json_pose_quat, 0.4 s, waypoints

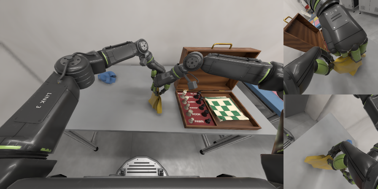R 449 -97 144, 11 0 -99, 3 100 0, 0, tips 16 41 123, 24 57 125, 6 56 124, -10 43 56, -22 42 51. L 537 -95 141, -9 1 -100, 2 100 1, 0, tips 17 -44 122, 24 -57 124, 6 -57 124, -10 -43 56, -22 -42 51. Base. Head 0 49. Camera 102 -2 531, 66 0 -75, 0 -100 0
{"right": {"position": [0.449, -0.097, 0.144], "rotation": [0.054, 0.016, 0.998, 0.000], "gripper": 0.000, "thumb": [0.016, 0.041, 0.123], "index": [0.024, 0.057, 0.125], "middle": [0.006, 0.056, 0.124], "ring": [-0.010, 0.043, 0.056], "little": [-0.022, 0.042, 0.051]}, "left": {"position": [0.537, -0.095, 0.141], "rotation": [0.046, -0.012, -0.999, -0.003], "gripper": 0.000, "thumb": [0.017, -0.044, 0.122], "index": [0.024, -0.057, 0.124], "middle": [0.006, -0.057, 0.124], "ring": [-0.010, -0.043, 0.056], "little": [-0.022, -0.042, 0.051]}, "base": [0.000, 0.000, 0.000], "head": [-0.001, 0.850]}

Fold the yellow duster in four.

{"right": {"position": [0.449, -0.087, 0.124], "rotation": [0.055, 0.007, 0.998, -0.001], "thumb": [0.018, 0.061, 0.114], "index": [0.022, 0.046, 0.121], "middle": [0.006, 0.047, 0.119], "ring": [-0.011, 0.043, 0.056], "little": [-0.021, 0.042, 0.051]}, "left": {"position": [0.537, -0.085, 0.121], "rotation": [0.047, -0.003, -0.999, -0.002], "thumb": [0.018, -0.061, 0.114], "index": [0.022, -0.047, 0.120], "middle": [0.006, -0.049, 0.120], "ring": [-0.010, -0.041, 0.057]}}
